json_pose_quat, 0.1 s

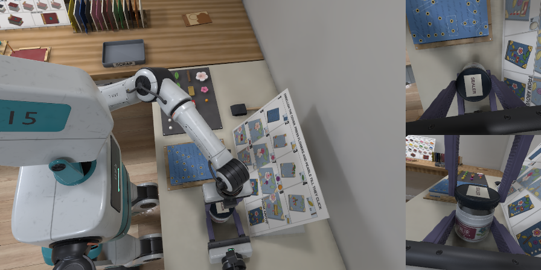R 443 -103 18, 2 95 -31, 100 -2 0, 78. L 442 -102 87, 0 0 -100, 100 1 0, 82. Base. Camera 319 -290 898, 12 48 -87, 98 -18 3
{"right": {"position": [0.443, -0.103, 0.018], "rotation": [0.412, -0.577, -0.566, -0.421], "gripper": 0.078}, "left": {"position": [0.442, -0.102, 0.087], "rotation": [0.000, 0.703, 0.711, -0.003], "gripper": 0.082}, "base": [0.000, 0.000, 0.000]}

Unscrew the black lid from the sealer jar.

{"right": {"position": [0.443, -0.103, 0.017], "rotation": [0.411, -0.578, -0.566, -0.420], "gripper": 0.069}, "left": {"position": [0.442, -0.102, 0.094], "rotation": [0.000, 0.704, 0.710, -0.003], "gripper": 0.072}}
